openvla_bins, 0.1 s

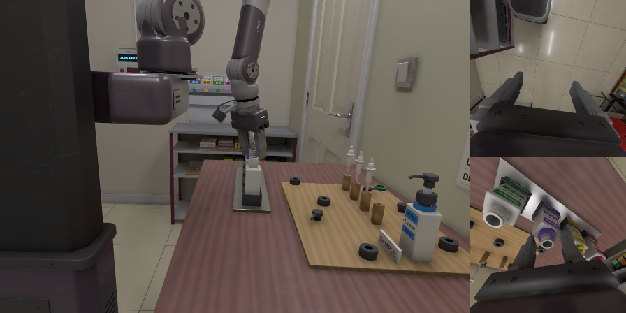R 53 -12 811, 15 90 41, -68 -20 70, 48. L -568 -233 963, -4 97 25, -100 -3 -2, 94. Base. Camera 310, 4 -97 -25

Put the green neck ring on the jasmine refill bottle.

131 122 128 123 122 131 132 128 128 128 128 128 128 255 128 128 128
